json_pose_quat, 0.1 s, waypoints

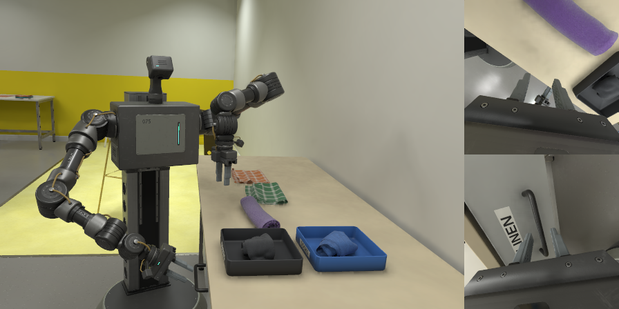R 577 -50 701, 31 81 -50, -17 -47 -87, 36. L 461 134 982, 0 0 -100, 100 8 0, 45. Base. Camera 1662 -484 1385, -86 47 -22, 47 88 5
{"right": {"position": [0.577, -0.050, 0.701], "rotation": [0.493, -0.852, 0.154, -0.090], "gripper": 0.036}, "left": {"position": [0.461, 0.134, 0.982], "rotation": [0.002, 0.679, 0.735, 0.000], "gripper": 0.045}, "base": [0.000, 0.000, 0.000]}

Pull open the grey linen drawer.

{"right": {"position": [0.587, -0.021, 0.687], "rotation": [0.490, -0.854, 0.148, -0.087], "gripper": 0.029}, "left": {"rotation": [-0.003, 0.679, 0.735, -0.005]}}
